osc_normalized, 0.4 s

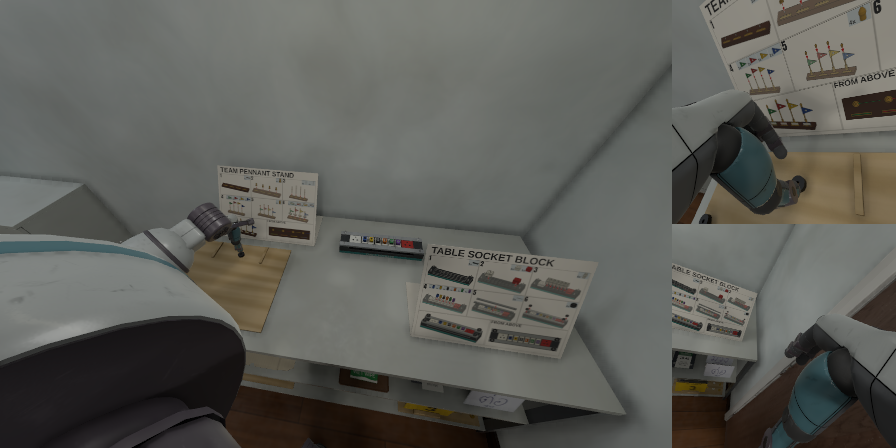R 150 -499 589, 0 0 -100, 100 0 0, 119, tips 21 -14 152, 30 130 154, 6 130 154. L 377 668 88, 1 1 -100, -54 -84 -1, 19, tips 22 -31 153, 22 -85 155, 9 -55 93. Base. Head 34 44. Camera 123 46 731, 59 40 -70, 56 -83 0

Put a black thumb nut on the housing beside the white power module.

[0.000, 0.000, 0.000, 0.000, 0.000, 0.000, -1.00, 0.000, 0.000, 0.000, 0.000, 0.000, 0.000, 0.000, 0.000, 0.000, -0.033, 0.044, -0.122, 0.000, 0.002, 0.005, 0.67, 0.000, 0.000, 0.000, 0.000, 0.000, 0.000, 0.000, 0.000, 0.000, 0.000, 0.000, 0.000, 0.000, 0.000]
